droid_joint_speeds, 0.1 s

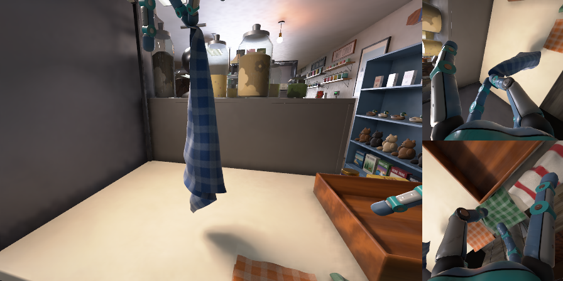R joints 102 68 -109 130 74 -58 -92, 401 -237 172, 28 0 -96, -96 2 -28, 26, tips 0 -20 123, 90 0 114, 0 20 123, -96 0 109. L joints 127 64 -89 123 -92 71 -34, 440 123 441, 66 -12 -74, -46 -85 -27, 0, tips 0 1 123, 75 0 122, 0 -8 126, -83 0 119. Torso joints 527. Base. Head 14 14. Camera 167 23 321, 94 24 -25, 25 -97 0

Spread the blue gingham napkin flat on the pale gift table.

[0.00, 0.01, 0.00, 0.00, 0.00, 0.00, -0.01, 0.79, 0.000, 0.000, 0.000, 0.000, 0.000, 0.000, 0.000, 0.000, 0.000, 0.000, 0.000, 0.000, 0.02, -0.08, 0.03, -0.14, 0.20, 0.11, 0.43, 1.00, 0.000, 0.000, 0.000, 0.000, 0.000, 0.000, 0.000, 0.000, 0.000, 0.000, 0.000, 0.000, 0.000, 0.000, 0.000, 0.00, 0.00, 0.00]
